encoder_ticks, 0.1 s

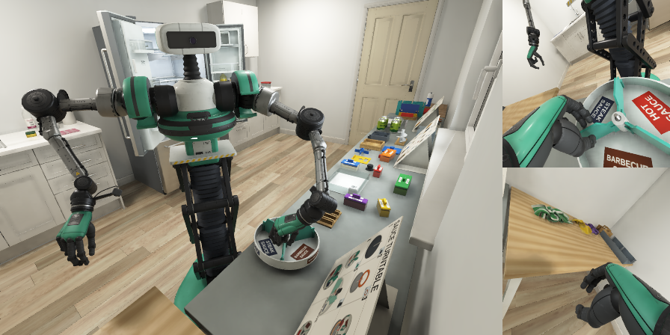R joints 38 99 -85 125 -8 -34 105, 350 -405 136, 18 -3 -98, 97 -17 18, 29, tips 15 25 124, 23 69 125, 7 69 126, -10 40 66, -22 39 60. L joints 68 42 -98 64 126 -73 -108, 435 211 88, -6 -2 -100, 46 89 -4, 20, tips 15 -29 125, 24 -64 125, 6 -64 125, -10 -41 63, -22 -40 58. Torso joints 398. Base. Camera 1007 -52 674, -87 24 -43, 28 96 -4
2476,3174,1085,3471,1956,1665,3246,29,15,25,124,23,69,125,7,69,126,-10,40,66,-22,39,60,2827,2525,938,2777,3478,1220,819,20,15,-29,125,24,-64,125,6,-64,125,-10,-41,63,-22,-40,58,398,0,0,2048

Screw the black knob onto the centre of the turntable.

2476,3174,1085,3471,1955,1665,3247,29,15,25,124,23,69,125,7,69,125,-10,40,66,-21,39,59,2847,2548,946,2817,3471,1210,847,21,15,-29,125,24,-65,125,6,-64,125,-10,-41,64,-21,-40,58,398,0,0,2048
